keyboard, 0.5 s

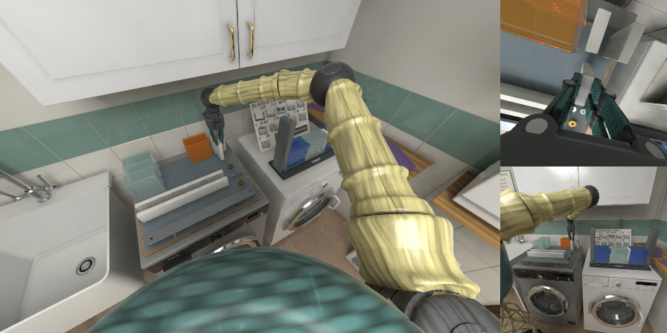R -173 574 708, -1 100 1, 87 0 50, 19. Base. Head -8 48. Camera 1592, 0 75 67, 100 0 0

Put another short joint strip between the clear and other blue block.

> d85 r22 s12 i7 e1 j3 x8
